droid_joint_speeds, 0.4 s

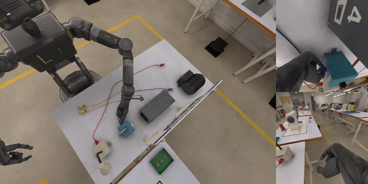R joints 56 81 -32 114 69 -59 78, 538 -363 193, 33 52 -79, 85 -53 1, 12, tips 15 28 125, 15 66 126, 7 44 74, -10 40 66, -22 39 60. L joints 88 37 -92 75 109 -32 154, 695 90 55, 62 -78 -4, 10 3 100, 1, tips 10 -39 123, 15 -64 127, 6 -45 63, -10 -43 56, -22 -42 51. Torso joints 174. Base. Camera 806 38 928, -23 30 -93, 64 76 9

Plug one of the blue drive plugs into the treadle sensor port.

[0.00, 0.01, 0.00, 0.01, 0.00, 0.00, 0.00, 0.87, 0.000, 0.000, 0.000, 0.000, 0.000, 0.000, 0.000, 0.000, 0.000, 0.000, 0.000, 0.000, 0.000, 0.000, 0.000, 0.01, 0.03, -0.04, 0.07, -0.09, 0.07, 0.06, 0.92, 0.001, 0.018, 0.001, -0.003, -0.015, -0.002, 0.000, -0.001, 0.004, 0.000, 0.003, 0.006, -0.001, 0.002, 0.002, -0.001, 0.000, 0.000, 0.000]
